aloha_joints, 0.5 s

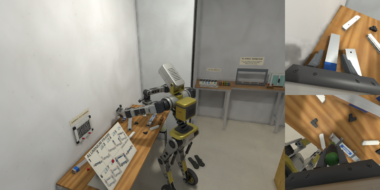R joints 88 -9 -83 86 -92 98 8, 334 131 196, 0 0 -100, 100 -5 0, 28. L joints 69 38 -87 49 -55 40 -61, 652 247 48, 48 -52 -71, -74 -67 0, 59. Torso joints 420. Base. Camera -946 1119 1061, 74 -54 -39, -61 -79 -6
[1.210, 0.664, -1.524, 0.851, -0.963, 0.702, -1.061, 0.53, 1.540, -0.159, -1.442, 1.509, -1.608, 1.704, 0.138, 0.26, 0.420, 0.000, 0.000, 0.000]

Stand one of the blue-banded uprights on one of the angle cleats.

[1.150, 0.603, -1.485, 0.741, -0.933, 0.712, -1.151, 0.53, 1.540, -0.159, -1.441, 1.509, -1.608, 1.704, 0.139, 0.00, 0.421, 0.000, 0.000, 0.000]
